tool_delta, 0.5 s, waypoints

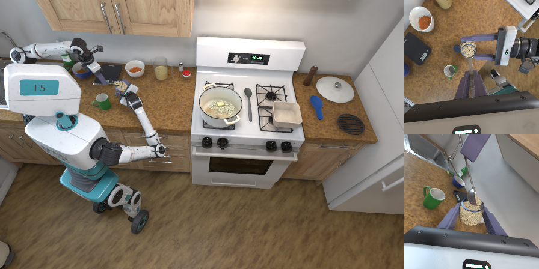R -483 1065 1075, -53 27 81, 57 -59 57, 65. L -544 966 1001, 11 99 11, 70 0 -71, 13. Base. Camera 2216, 2 83 56, 100 -2 0

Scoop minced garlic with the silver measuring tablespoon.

R500500500500499502490 L495500492500503500487 B500500500
